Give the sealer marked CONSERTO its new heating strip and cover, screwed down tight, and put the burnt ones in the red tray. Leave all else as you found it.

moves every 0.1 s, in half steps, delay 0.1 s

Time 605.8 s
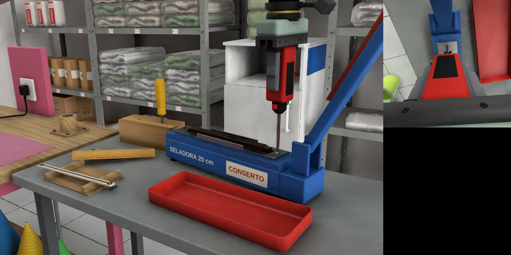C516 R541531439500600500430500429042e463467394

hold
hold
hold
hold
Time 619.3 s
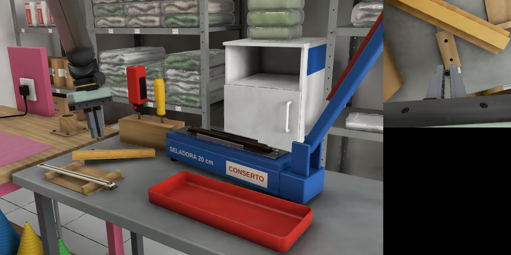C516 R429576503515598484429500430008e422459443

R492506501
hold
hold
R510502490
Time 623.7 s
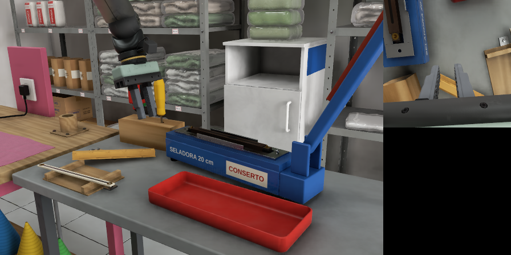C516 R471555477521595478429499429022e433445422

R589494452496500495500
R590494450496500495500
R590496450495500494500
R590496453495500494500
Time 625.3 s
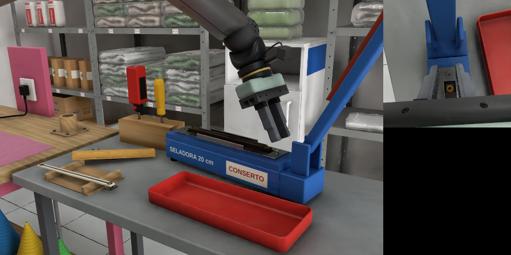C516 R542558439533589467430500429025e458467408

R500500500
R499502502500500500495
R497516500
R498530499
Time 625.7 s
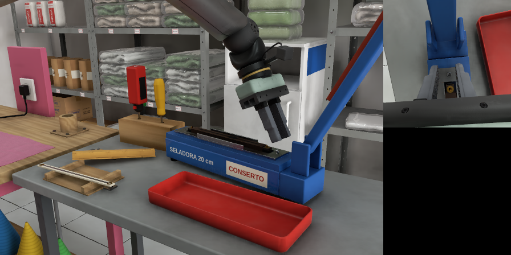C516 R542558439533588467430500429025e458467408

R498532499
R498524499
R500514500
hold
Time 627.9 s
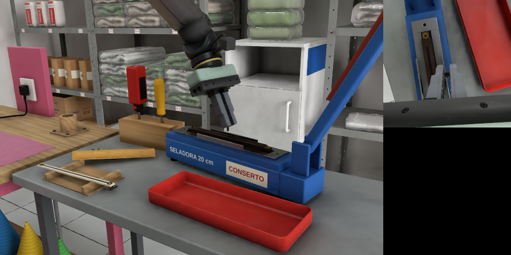C516 R514554453530588464423500436008e446455416

R404510545
R402514544502504501500
R402518541
R402522537499502502500e472496527
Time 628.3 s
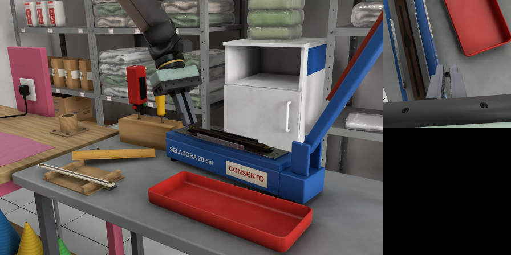C516 R492556463528588462420501441008e438451423

R404524535
R405524536
R401524538
R402524537
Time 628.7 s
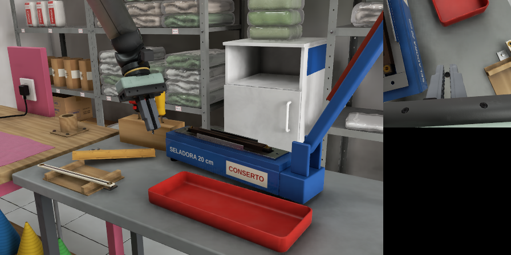C516 R470561471528588462419500441008e431450430

R406524539500502500500
R411524551502512501500
R420524563502522501500e480544547
R434530571500528500500e484560551
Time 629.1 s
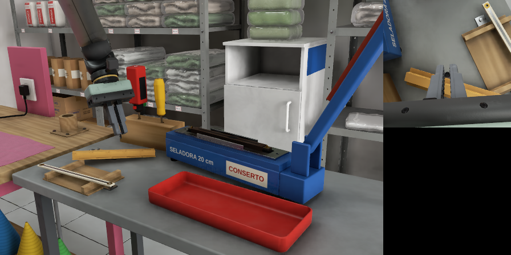C516 R449566481526588461417500444008e423453438

R446536572500526500500
R460540560500516500500
R473536542
R487520520
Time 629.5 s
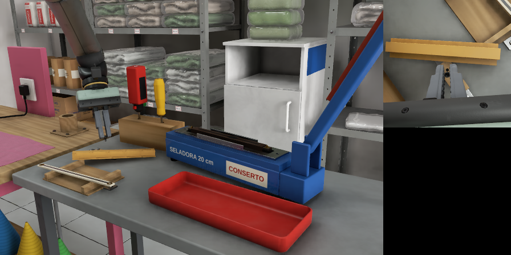C516 R437574496519588457408500460008e418467450

R496506505502500501500
hold
hold
R508502489
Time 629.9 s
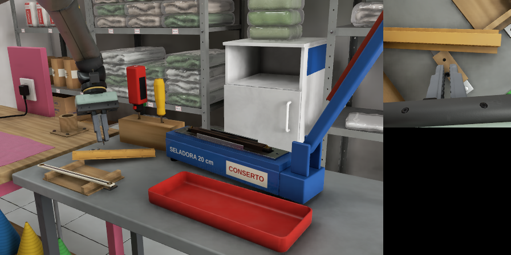C516 R435577498518588457408500461008e418470452

R517504478
R518508476
R513512480
R510512487
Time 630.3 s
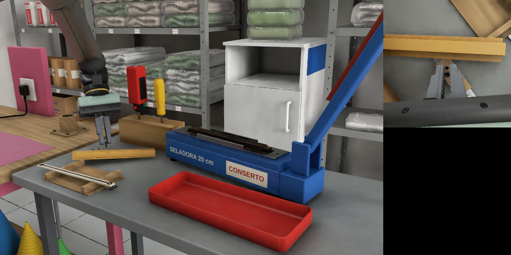C516 R438578495518589457408500460008e419469450

R504514495
hold
R500502500
hold
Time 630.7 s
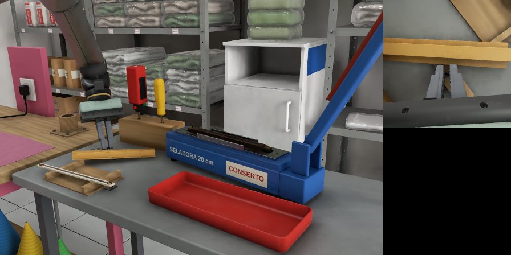C516 R439580493518588457408500460008e420470450

hold
hold
R498502499
R498504499
R500506500
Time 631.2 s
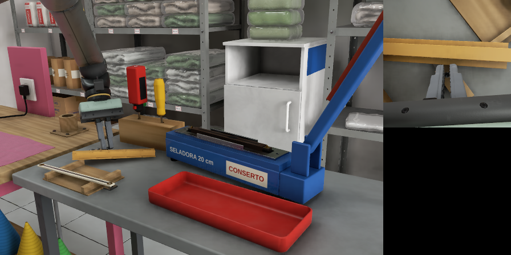C516 R439581493518588457408500461008e420470450

R500508500
R500510500
hold
hold
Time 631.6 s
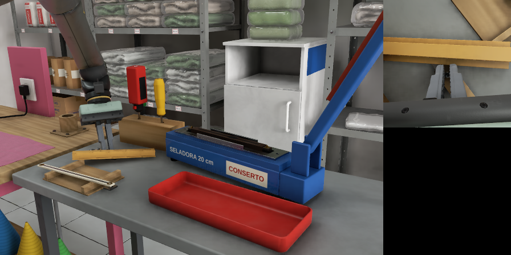C516 R439582493518588457408500461008e420471450

hold
R500500500500500500510
R500500500500500500509
hold
hold
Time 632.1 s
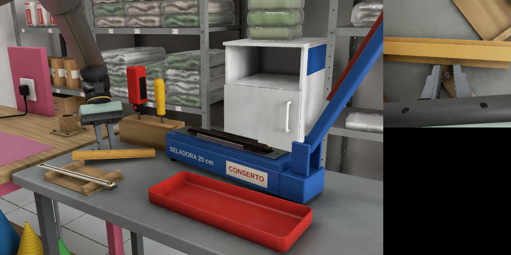C516 R439582493518588457408500460017e420471450

hold
hold
hold
R501474498
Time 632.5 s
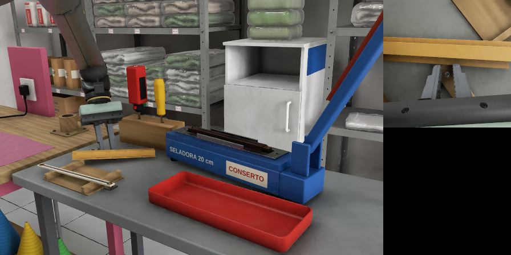C516 R439582493518588457408500460017e420471450

R501446496
R508422483498498499500
R519412472498496499500
R542418467497488498500
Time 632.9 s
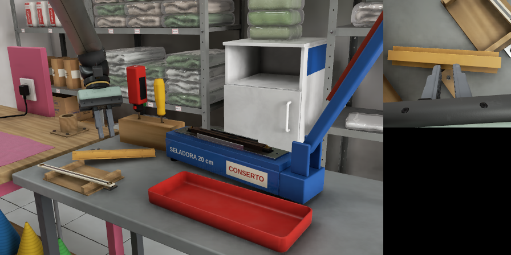C516 R440569490519588457409500459017e420463447

R569430465491480496500e516458462
R584442465489476494500
R591448466491474496540
R594454465491476496540
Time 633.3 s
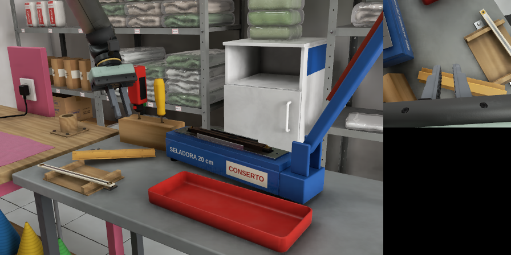C516 R456554483529585456416500446019e422452438

R596464465492480494538
R599478465494484495500
R601488466495488496500
R604498465496492495500
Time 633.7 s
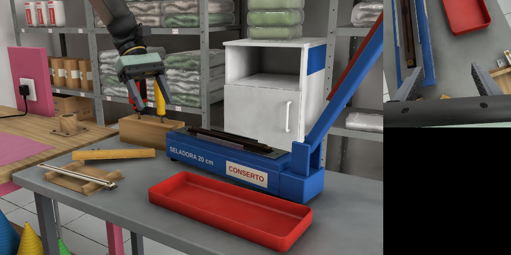C516 R478547475538582456425500434073e427448432

R601504466498494496500e540520480
R600506467498494499500
R602508467497494498500
R597518468498494496500
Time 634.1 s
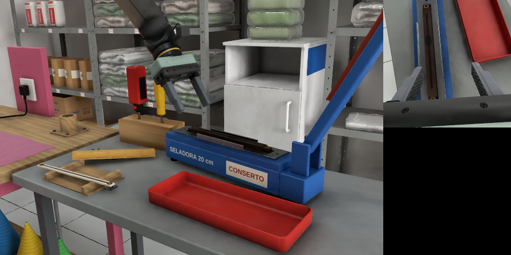C516 R501548467541580457428499430073e435452427

R587530471500496497500
R564540478
R538544489
R515528496
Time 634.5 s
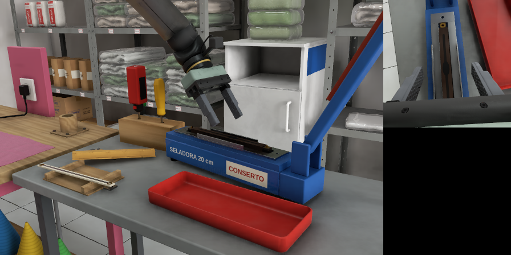C516 R517555461543579457430500429073e443461426

hold
hold
R500500500
hold
R500508500498498499495
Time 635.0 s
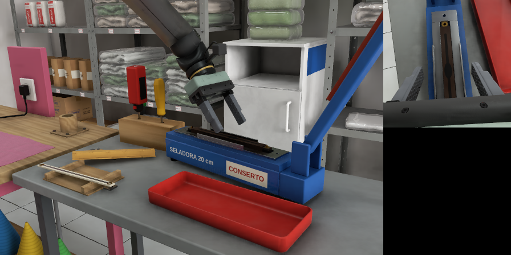C516 R519557461544579457430500429073e444464427

R498522499
R498534499500500500500
R500534500
R500524500
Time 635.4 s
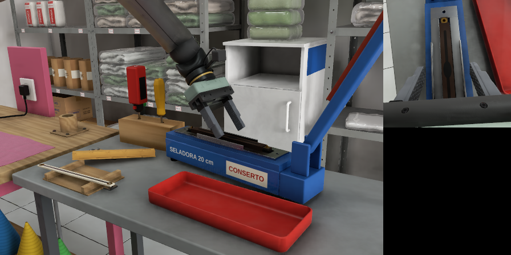C516 R518562461544579457430500428068e445466428

R499510502
hold
hold
R500500500500500500460
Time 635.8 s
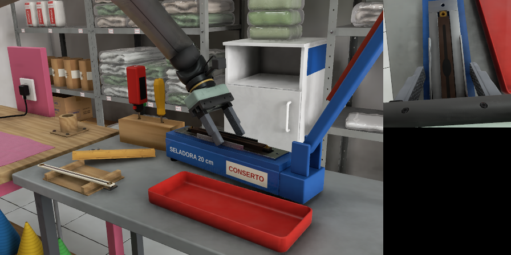C516 R518565461544579457430500428068e445468428

R500500500500500500460
R500500500500500500460
R500500500500500500490
R500500500500500500490
R500500500500500500490
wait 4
R500486500
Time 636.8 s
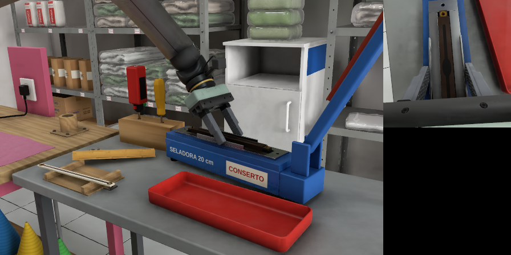C516 R518565461544579457430500428054e445468428

R498468499
R491450496500506500500e495470484
R479444492500512500500
R462464481500522500500
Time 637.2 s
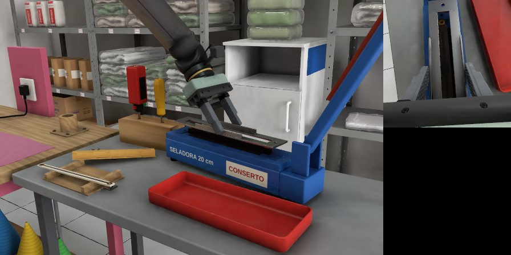C516 R517557460543579456428500430054e444464427

R444488475500532500500
R439502471500536500500
R439504471499536502500
R438502473499536502500
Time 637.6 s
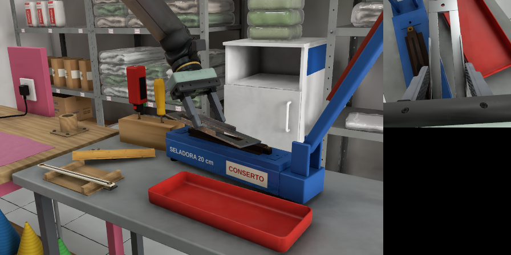C516 R505555455531579447414500450054e441458426

R438502473500536500500
R438502473500536500500
R438502473500536500500
R436502475499536502500
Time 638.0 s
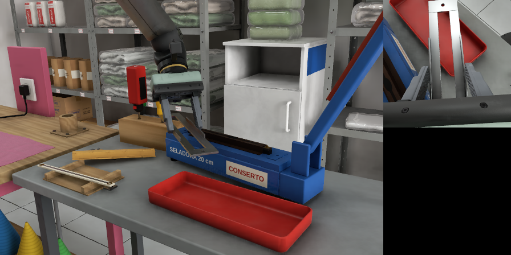C516 R491555449515579440403500475054e439455425

R438502476499536502500
R438502476500536500500
R438504476500536500500
R438514476500536500500
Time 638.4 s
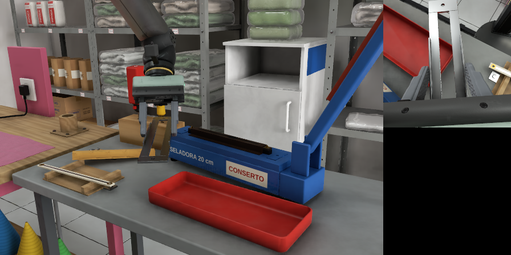C516 R477556443498579438400500503054e438451424

R441530478500534500500e507500490
R459560484499524502500e520526503
R479586492499512502500e526548519
R492594497e525558524
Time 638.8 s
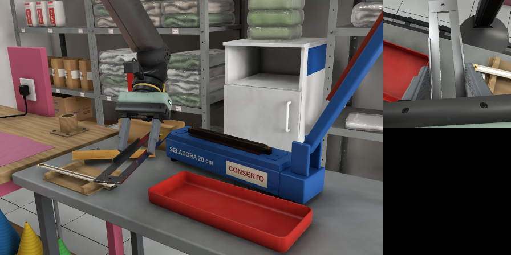C516 R466566439485578440403500525054e439452423

R498586499
R502562501
R502538501
R500516500
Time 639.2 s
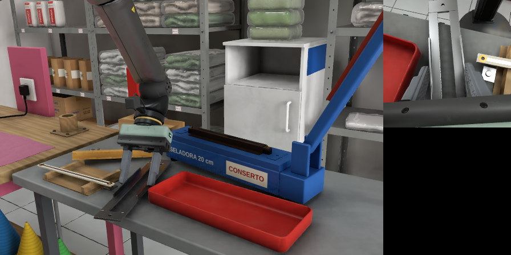C516 R465583439484578440403500526054e444464428

R500504500
hold
hold
R500500500500500500516
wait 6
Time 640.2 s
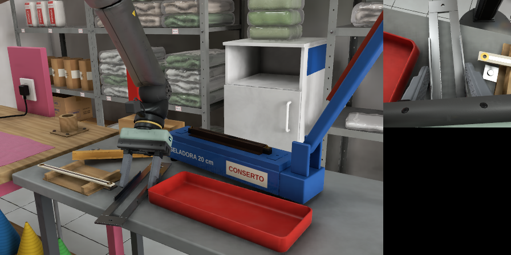C516 R465584439484578440403500525055e444466428

hold
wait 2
R500472500
R500444500
R500418500
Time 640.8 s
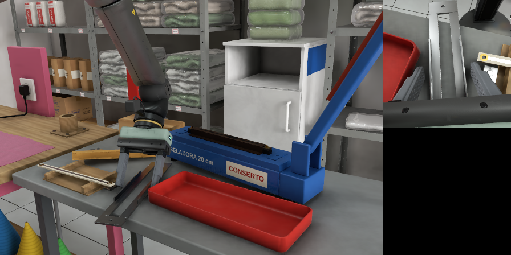C516 R465582439484578440403500525070e444464428

R502404501
R508396503500496500500
R516402505500488500500
R535428514500478500500
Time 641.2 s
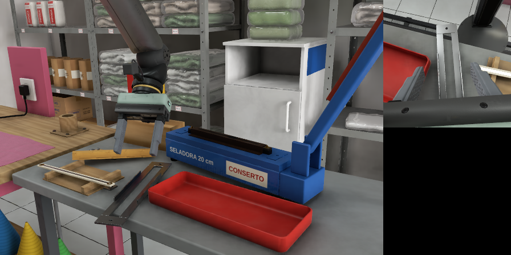C516 R466561439485579440403500524070e438450423

R552454521500468500500
R560478523502464501500e507508500
R560490523502464501500e512514504
R560498523500464500500e510516507
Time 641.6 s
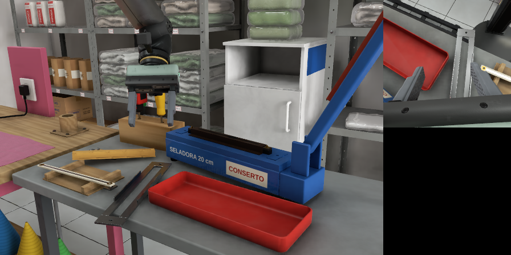C516 R476549443499579439400500502070e436447421

R560500527500462500470
R561500526502462501500
R559500525503464500500
R559498525501464498500
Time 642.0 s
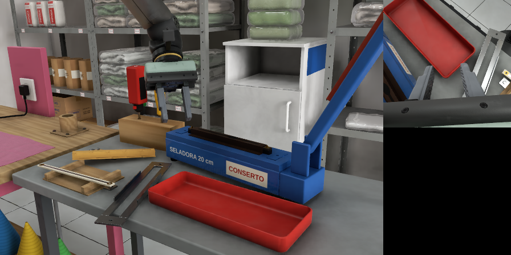C516 R490549449515580441404499474040e438451422

R559498525501464498500
R560500527503464500500
R560502527502464501500
R561512529502464501500
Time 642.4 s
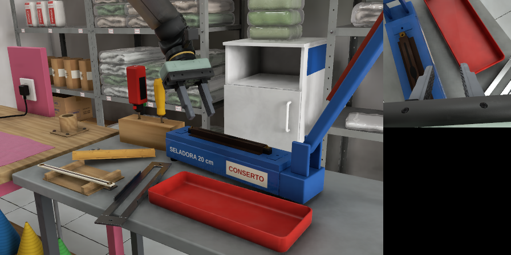C516 R503549454531580449415500448040e440453423

R563524530503466500500
R550536523501478498500
R532542514501490498500
R514528508
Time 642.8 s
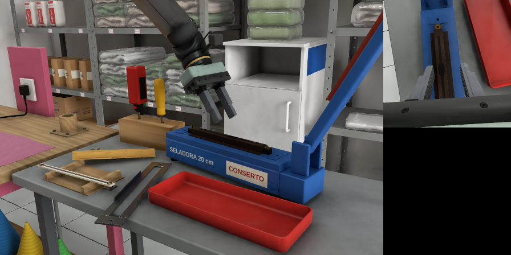C516 R516553460541581458429500430040e444460424

hold
R500500500
hold
R500504500500498500496
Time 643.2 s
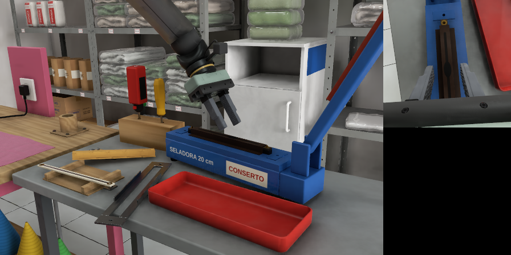C516 R518557461542581459430500429040e445463425

R500516500
R500530500
R500536500
R500530500
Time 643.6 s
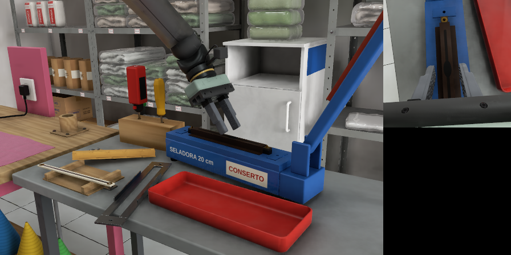C516 R518561461542581459430500428036e446465426

R500518500
hold
hold
R500500500500500500478
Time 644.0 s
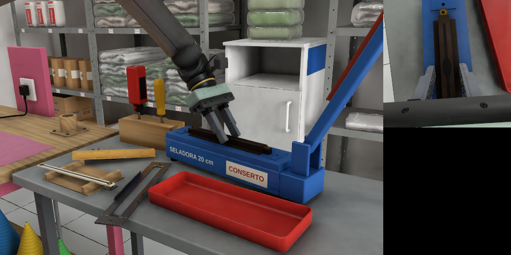C516 R518565461542581459430500428036e446467427

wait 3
R500500500500500500493
hold
hold
R500486500499500502504
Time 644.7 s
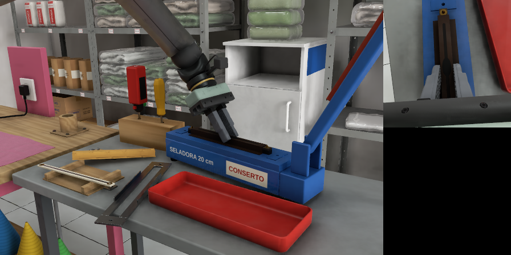C516 R518565461542581459430500428018e446467427

R498470499
R496456489
R489452474500498500500e492450471
R478470446500496500500e490436457
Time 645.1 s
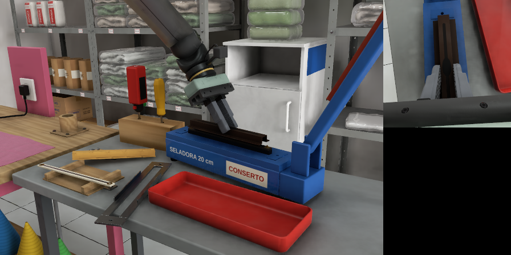C516 R517558460542581459431500428019e445463425

R469492422500494500500e485434454
R466502412500492500500
R465502411500492500500
R463502410500494500500
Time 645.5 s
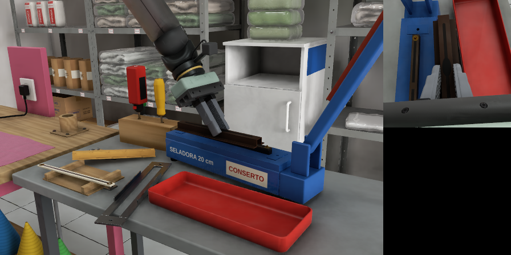C516 R511556442545581462435500424019e442449415

R466502409499494502500
R476504409499494502500
R489506409500496500500
R500506427500498500500e501484468
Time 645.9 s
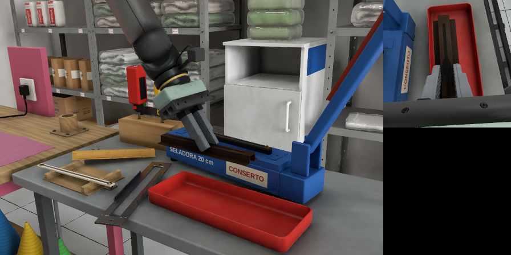C516 R504556422547581464439500421019e437438407

R509506449
R508504473
hold
R500500500
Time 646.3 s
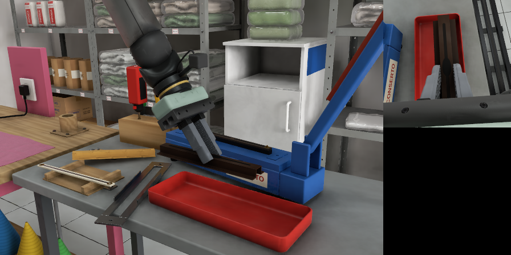C516 R505557412547581464439500421019e437436402

hold
R500504500
R502520501
R502540501
R502560501501500498500
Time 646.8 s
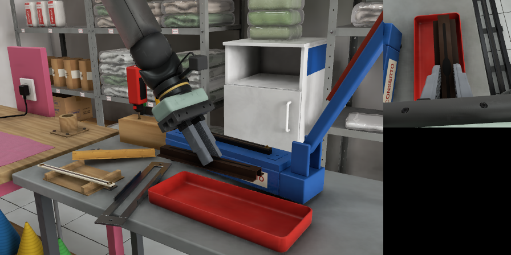C516 R505559412547581464439500421019e438437403

R499572502
R500570500
R500560500
R500548500
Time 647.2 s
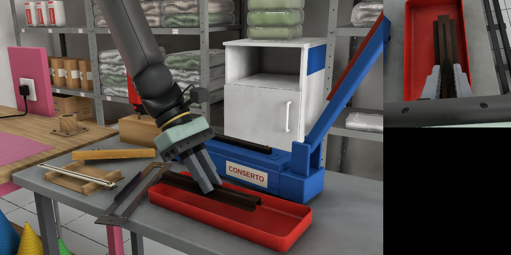C516 R506574413547581464439501421019e444446409

R499538502500500500511
R499522502e512516501
hold
hold
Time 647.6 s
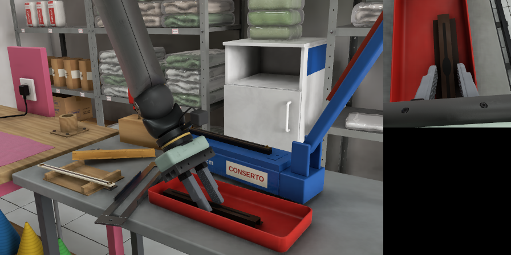C516 R506582413547581464439500421030e447453412

R500500500
hold
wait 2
R500474500
R500446500
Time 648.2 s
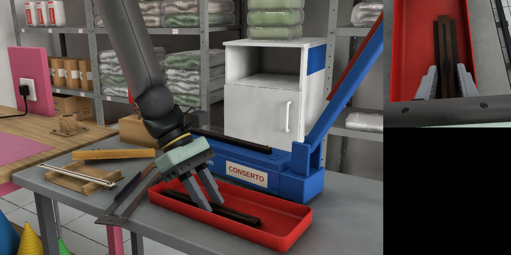C516 R506582413547581464439500421030e447453412

R498422499
R499406504
R493404520
R489412542
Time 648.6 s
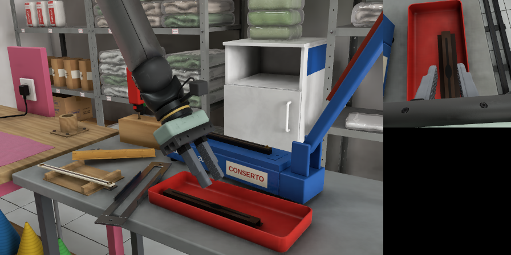C516 R506566413547581464439501421030e440441406

R496432565500502500500
R507452580500506500500
R521474591500508500500e515526524
R533490592500508500504
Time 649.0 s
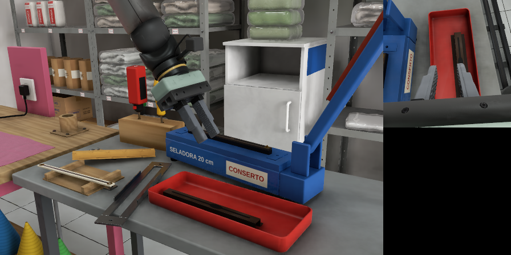C516 R505550426546581464437501422030e434435406

R539498592499508502500
R538500596499508502500
R536512592500508500500
R534524581501506498500
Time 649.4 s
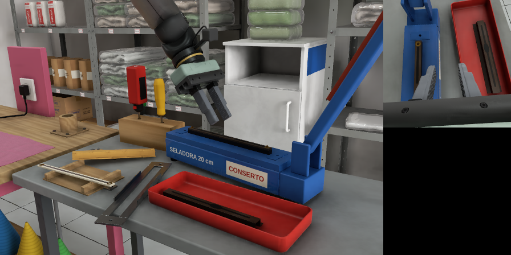C516 R513549447543581460432499426034e441447415

R525536559
R515540534
R508526513
hold
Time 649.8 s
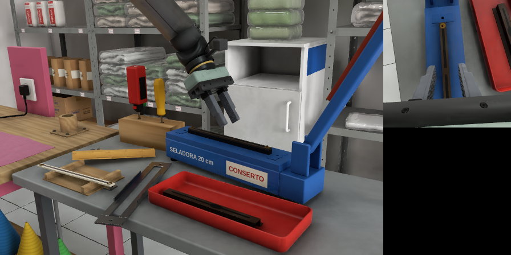C516 R518556461542581459430500428034e445462425

R500500500500500500500
hold
hold
R500514500500500500497
